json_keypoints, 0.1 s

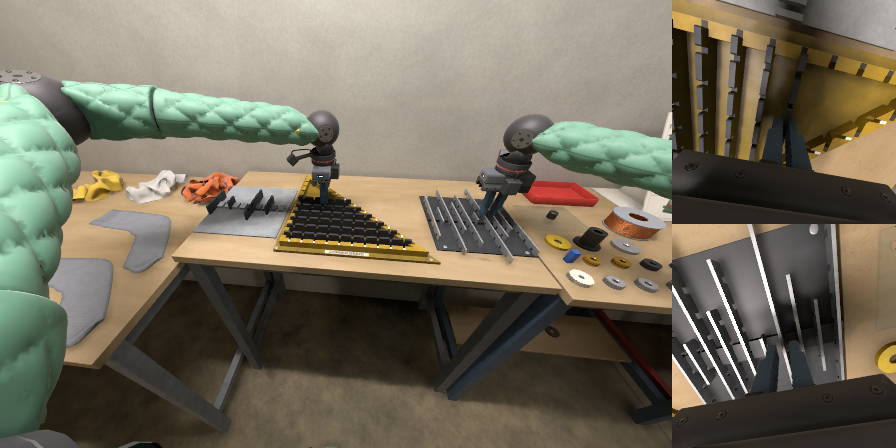R 711 -368 41, 0 -1 -100, -1 -100 1, 16. L 731 108 35, 0 1 -100, 100 0 0, 6. Base. Head 6 39. Camera 148 7 414, 77 9 -63, 11 -99 0
{"right": {"points": [710.6, -367.0, 161.1, 710.8, -350.0, 41.0, 710.6, -385.5, 41.2]}, "left": {"points": [730.5, 107.3, 155.1, 743.6, 108.0, 35.2, 717.8, 107.9, 35.1]}, "base": [0.0, 0.0, 0.000], "head": [0.108, 0.673]}

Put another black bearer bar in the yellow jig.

{"right": {"points": [710.4, -366.9, 161.3, 710.7, -350.0, 41.1, 710.5, -385.5, 41.4]}, "left": {"points": [730.3, 107.9, 149.8, 740.6, 108.1, 29.8, 720.6, 108.0, 29.8]}}
